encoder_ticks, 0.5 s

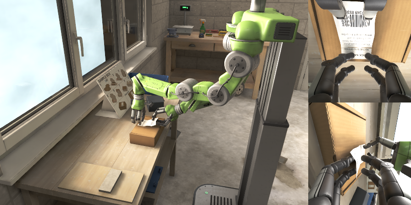R joints -45 -43 62 72 -32 -65 82, 488 -11 105, 85 -4 -53, 53 -2 85, 14, tips 18 -19 146, 18 11 145, -18 11 146, -18 -16 146. L joints -22 24 44 24 34 -109 -36, 594 -7 83, 5 0 -100, 5 100 0, 24, tips 18 20 147, 18 -20 146, -18 -20 146, -18 20 147. Torso joints 716. Base. Camera 190 1238 822, 22 -88 -43, -97 -24 0
1535,1555,2751,2865,1683,1311,2977,14,18,-19,146,18,11,145,-18,11,146,-18,-16,146,1796,2319,2554,2317,2433,810,1643,24,18,20,147,18,-20,146,-18,-20,146,-18,20,147,716,0,0,2048

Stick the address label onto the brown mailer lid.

1532,1550,2756,2870,1688,1302,2976,32,18,-25,147,18,24,147,-18,24,147,-18,-27,146,1797,2310,2540,2324,2422,835,1631,44,18,26,149,18,-32,150,-18,-20,146,-18,20,146,715,0,0,2048
